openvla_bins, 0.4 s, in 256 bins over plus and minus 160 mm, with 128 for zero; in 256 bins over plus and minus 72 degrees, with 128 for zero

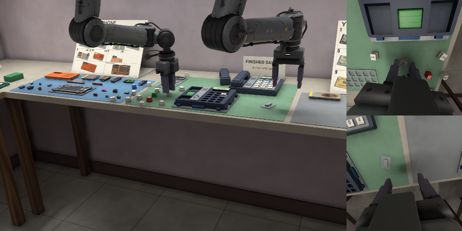R 396 -112 1264, 6 92 38, 91 11 -40, 71. L -18 -112 1512, 6 93 37, -60 33 -73, 30. Base. Camera 494, -6 -93 -38

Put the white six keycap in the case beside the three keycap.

128 128 128 128 128 128 193 128 134 131 128 127 128 82 128 128 128
